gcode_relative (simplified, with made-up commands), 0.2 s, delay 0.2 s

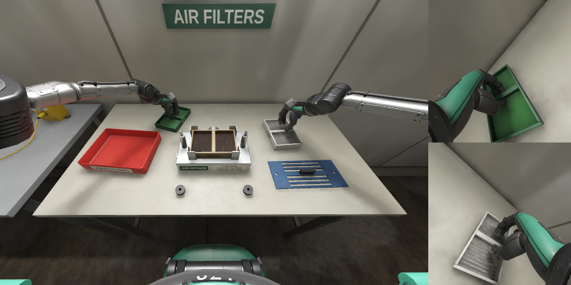R 589 -300 865, 1 0 -100, 100 9 1, 28, tips 15 25 124, 24 68 126, 7 69 125, -10 41 66, -21 39 60. L 700 198 825, -1 -1 -100, -95 33 0, 14, tips 15 -32 124, 24 -62 125, 6 -62 125, -10 -42 56, -22 -41 51. Base. Head 0 41. Camera 145 0 1275, 65 0 -76, 0 -100 0

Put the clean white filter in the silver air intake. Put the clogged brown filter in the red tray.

T1 G91 G1 X0.0 Y0.0 Z0.0 A0.0 B0.0 C0.0 S27.8
T2 G91 G1 X-20.3 Y-18.0 Z30.5 A-0.2 B-0.1 C-6.0 S25.7
T2 M100 (ring) 0.1 0.4 3.5
T2 M100 (little) 0.9 1.0 3.4
